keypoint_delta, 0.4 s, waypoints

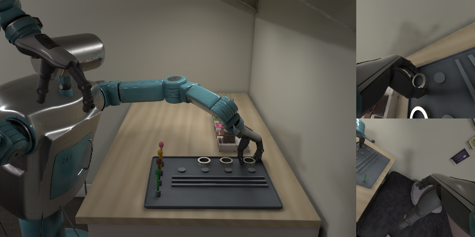R -233 206 642, 0 100 0, 94 0 -34, 96, tips 15 -12 123, 21 106 124, 4 106 125. L 247 547 1032, 0 100 0, -90 0 -44, 42, tips 15 -18 125, 24 -75 125, 7 -75 126. Base. Camera 566, 0 36 93, 100 0 0

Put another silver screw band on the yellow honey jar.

R500500500 L500500500516501508484501492t501479495i499511498m499511496 B500500500
